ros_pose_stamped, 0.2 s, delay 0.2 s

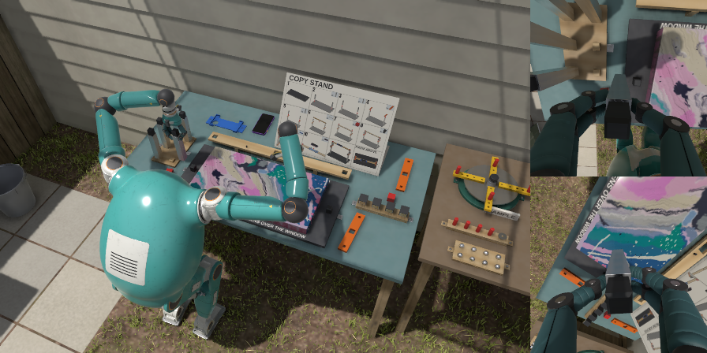R 382 -437 970, 8 -8 -99, 75 66 1, 24, tips 0 -21 145, 12 20 146, -12 20 146. L 434 159 916, 2 1 -100, 1 -100 -1, 24, tips 0 21 145, 12 -20 146, -12 -20 146. Base. Camera -768 -876 2346, 59 29 -75, 40 -92 -4
right_pose: {position: {x: 0.3820, y: -0.4374, z: 0.9704}, orientation: {x: 0.411, y: 0.910, z: -0.019, w: 0.050}}
right_gripper: {position: 0.0238}
right_thumb: {thumb_x: 0.0000, thumb_y: -0.0206, thumb_z: 0.1445}
right_index: {index_x: 0.0115, index_y: 0.0203, index_z: 0.1461}
right_middle: {middle_x: -0.0115, middle_y: 0.0204, middle_z: 0.1462}
left_pose: {position: {x: 0.4336, y: 0.1589, z: 0.9159}, orientation: {x: -1.000, y: -0.003, z: -0.012, w: 0.005}}
left_gripper: {position: 0.0237}
left_thumb: {thumb_x: 0.0000, thumb_y: 0.0206, thumb_z: 0.1449}
left_index: {index_x: 0.0115, index_y: -0.0201, index_z: 0.1465}
left_middle: {middle_x: -0.0115, middle_y: -0.0202, middle_z: 0.1465}
base: {forward: 0.0000, left: 0.0000, turn_left: 0.000}

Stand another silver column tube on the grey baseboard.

right_pose: {position: {x: 0.4079, y: -0.5282, z: 0.9637}, orientation: {x: 0.566, y: 0.823, z: -0.021, w: 0.037}}
right_gripper: {position: 0.0089}
right_thumb: {thumb_x: 0.0000, thumb_y: 0.0051, thumb_z: 0.1325}
right_index: {index_x: 0.0115, index_y: 0.0001, index_z: 0.1389}
right_middle: {middle_x: -0.0115, middle_y: 0.0002, middle_z: 0.1388}
left_pose: {position: {x: 0.3894, y: 0.1131, z: 0.9168}, orientation: {x: -1.000, y: -0.003, z: -0.006, w: 0.004}}
left_gripper: {position: 0.0088}
left_thumb: {thumb_x: 0.0000, thumb_y: -0.0066, thumb_z: 0.1322}
left_index: {index_x: 0.0115, index_y: 0.0009, index_z: 0.1385}
left_middle: {middle_x: -0.0115, middle_y: 0.0008, middle_z: 0.1385}
base: {forward: 0.0001, left: -0.0003, turn_left: 0.000}
